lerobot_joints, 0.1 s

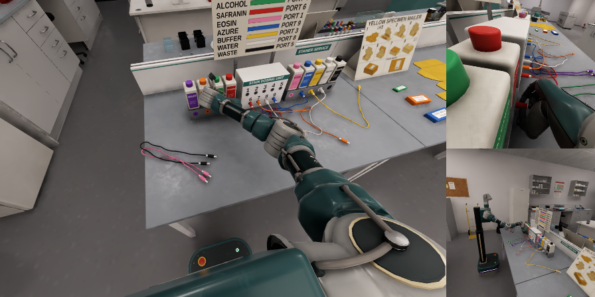R joints 58 20 -63 61 12 -96 142, 703 -219 851, 48 -8 -88, -16 -99 1, 0, tips 12 37 105, 18 59 108, 7 45 63, -10 43 56, -22 42 51. Torso joints 704. Base. Head -15 56. Camera 118 -21 1413, 54 -14 -83, -26 -97 0
{"j1.pos": 58.2, "j2.pos": 19.8, "j3.pos": -63.2, "j4.pos": 60.7, "j5.pos": 12.0, "j6.pos": -96.1, "j7.pos": 141.9, "grip.pos": 0, "thumb_x.pos": 12.5, "thumb_y.pos": 36.9, "thumb_z.pos": 104.9, "index_x.pos": 18.1, "index_y.pos": 58.7, "index_z.pos": 108.5, "middle_x.pos": 6.7, "middle_y.pos": 44.6, "middle_z.pos": 63.1, "ring_x.pos": -9.9, "ring_y.pos": 42.8, "ring_z.pos": 55.7, "little_x.pos": -22.0, "little_y.pos": 42.1, "little_z.pos": 50.6, "t1.pos": 703.8, "forward.pos": 0.0, "left.pos": 0.0, "turn_left.pos": 0.0, "pan.pos": -15.0, "tilt.pos": 56.1}

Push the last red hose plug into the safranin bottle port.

{"j1.pos": 58.3, "j2.pos": 20.0, "j3.pos": -63.0, "j4.pos": 60.8, "j5.pos": 11.5, "j6.pos": -95.3, "j7.pos": 142.0, "grip.pos": 0, "thumb_x.pos": 21.7, "thumb_y.pos": 61.9, "thumb_z.pos": 86.9, "index_x.pos": 25.2, "index_y.pos": 31.3, "index_z.pos": 87.3, "middle_x.pos": 6.7, "middle_y.pos": 44.6, "middle_z.pos": 63.2, "ring_x.pos": -10.0, "ring_y.pos": 43.0, "ring_z.pos": 55.6, "little_x.pos": -21.4, "little_y.pos": 41.3, "little_z.pos": 51.2, "t1.pos": 703.8, "forward.pos": 0.1, "left.pos": 0.1, "turn_left.pos": 0.0, "pan.pos": -15.0, "tilt.pos": 56.1}
